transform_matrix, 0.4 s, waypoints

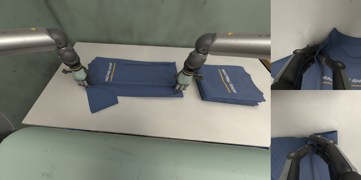R 494 -235 819, -2 1 -100, -100 0 2, 0, tips 0 -11 144, 23 -9 142, 0 7 147, -23 -3 143. L 474 356 820, -2 1 -100, 100 0 -2, 2, tips 0 13 145, 23 0 146, 0 -7 147, -23 -2 145. Base. Head 5 58. Camera 122 6 1356, 52 5 -85, 9 -100 0
right matrix: 0.000 -1.000 -0.016 0.494 -1.000 0.000 0.005 -0.235 -0.005 0.016 -1.000 0.819; gripper: 0.000; thumb: 0.000 -0.011 0.144; index: 0.023 -0.009 0.142; middle: 0.000 0.007 0.147; ring: -0.023 -0.003 0.143
left matrix: 0.001 1.000 -0.020 0.474 1.000 -0.001 0.005 0.356 0.005 -0.020 -1.000 0.820; gripper: 0.002; thumb: 0.000 0.013 0.145; index: 0.023 0.000 0.146; middle: 0.000 -0.007 0.147; ring: -0.023 -0.002 0.145
base: 0.000 0.000 0.000
head: 0.086 1.014

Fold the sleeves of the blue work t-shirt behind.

right matrix: -0.001 -1.000 -0.018 0.499 -1.000 0.001 0.007 -0.236 -0.007 0.018 -1.000 0.832; thumb: 0.000 0.012 0.131; index: 0.023 -0.012 0.140; middle: 0.000 -0.009 0.140; ring: -0.023 -0.009 0.140
left matrix: 0.001 1.000 -0.023 0.480 1.000 -0.001 0.006 0.357 0.006 -0.023 -1.000 0.832; gripper: 0.000; thumb: 0.000 -0.012 0.131; index: 0.023 0.013 0.139; middle: 0.000 0.009 0.140; ring: -0.023 0.009 0.140
